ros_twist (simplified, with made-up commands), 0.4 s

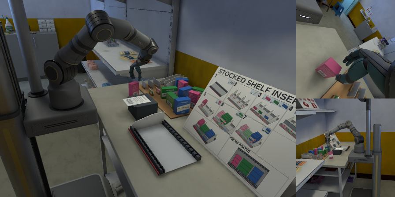R 439 99 111, 4 -2 -100, -33 94 -3, 39, tips 13 13 104, 18 65 105, 4 65 105. Base. Camera 45 -867 495, 40 81 -44, 90 -43 3

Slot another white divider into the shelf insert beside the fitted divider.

twist: {linear: {x: 0.234, y: 0.062, z: 0.008}, angular: {x: 0.19, y: -0.63, z: -0.27}}
gripper: {position: 0.022}
thumb: {thumb_x: 0.000, thumb_y: 0.009, thumb_z: -0.001}
index: {index_x: 0.000, index_y: -0.014, index_z: -0.001}
middle: {middle_x: 0.000, middle_y: -0.013, middle_z: -0.001}
cmd_vel: {linear: {x: 0.000, y: 0.000}, angular: {z: 0.000}}
